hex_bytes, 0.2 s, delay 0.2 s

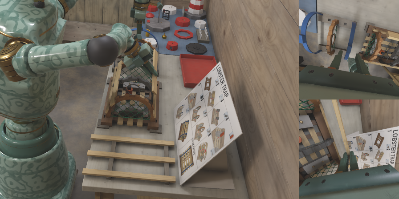R 86 761 1181, 67 74 -2, 74 -67 -2, 7. L 20 735 1483, 0 100 0, -3 0 -100, 40. Base. Camera 956, 6 60 80, 100 -9 0

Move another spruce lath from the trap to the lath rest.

8048037FC800800800FFF800800800800800800A23800800800
